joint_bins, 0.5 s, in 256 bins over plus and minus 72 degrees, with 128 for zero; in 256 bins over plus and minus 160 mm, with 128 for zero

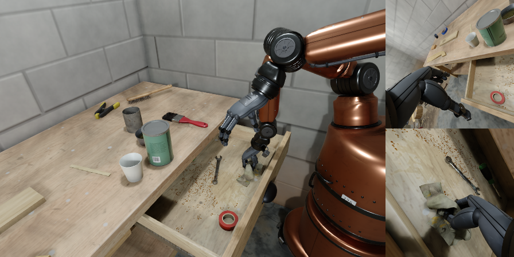R joints -4 55 -25 127 24 -20 7, 367 -243 22, -25 23 -94, 71 -62 -34, 0, tips 17 45 99, 18 59 106, 4 54 106, -10 51 103. L joints -20 38 17 85 117 -50 -116, 560 -40 384, 0 0 -100, -100 0 0, 81, tips 13 10 103, 18 -89 104, 3 -89 105, -11 -90 102. Torso joints 32. Camera 809 395 718, -24 -81 -53, -94 32 -7

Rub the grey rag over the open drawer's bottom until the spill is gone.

128 128 128 128 128 128 128 0 128 128 128 128 128 128 128 128 128 128 128 128 128 128 128 128 128 128 128 255 128 128 128 128 128 128 128 128 128 128 128 128 128
